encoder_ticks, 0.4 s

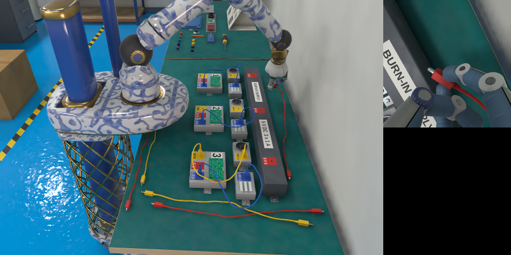R joints -17 50 -1 86 29 38 53, 591 228 96, 8 32 -94, 53 -82 -23, 18, tips 0 28 101, 11 -3 143, -11 1 144. Torso joints 589. Base. Camera 309 -985 780, -5 79 -61, 100 6 -2
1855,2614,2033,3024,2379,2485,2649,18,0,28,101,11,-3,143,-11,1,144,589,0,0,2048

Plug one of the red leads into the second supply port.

1733,2448,1956,3315,2294,2131,2577,3,0,28,101,-6,-3,134,5,-4,134,589,0,0,2048
